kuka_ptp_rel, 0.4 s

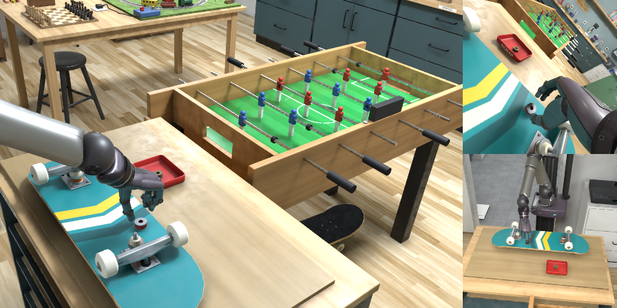R joints 45 21 34 107 20 24 -50, 545 -61 100, 2 0 -100, 95 30 2, 36, tips 15 21 125, 24 72 125, 7 73 125, -10 40 66, -22 39 60. Torso joints 578. Camera 196 -854 774, 51 69 -52, 82 -57 6

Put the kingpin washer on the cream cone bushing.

PTP_REL {A1 -0.13, A2 2.56, A3 0.20, A4 1.15, A5 -0.08, A6 -3.35, A7 -1.24}
GRIP(37.5)
